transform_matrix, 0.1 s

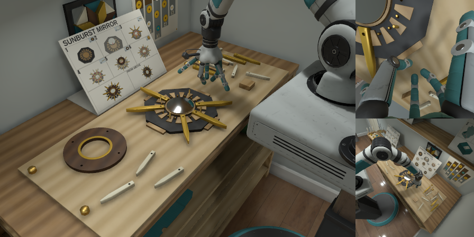R 589 -188 69, -1 2 -100, 12 -99 -2, 27, tips 0 -22 147, 113 -36 129, 13 18 147, -13 17 146, -113 -37 129. Base. Camera -91 704 743, 54 -57 -62, -72 -69 1
matrix: 0.992 0.123 -0.009 0.589 0.123 -0.992 0.016 -0.188 -0.007 -0.017 -1.000 0.069; gripper: 0.027; thumb: 0.000 -0.022 0.147; index: 0.113 -0.036 0.129; middle: 0.013 0.018 0.147; ring: -0.013 0.017 0.146; little: -0.113 -0.037 0.129
base: 0.000 0.000 0.000

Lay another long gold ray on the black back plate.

matrix: 0.992 0.123 -0.005 0.623 0.123 -0.992 0.012 -0.226 -0.003 -0.013 -1.000 0.069; gripper: 0.028; index: 0.113 -0.037 0.129; middle: 0.014 0.018 0.147; ring: -0.013 0.018 0.147
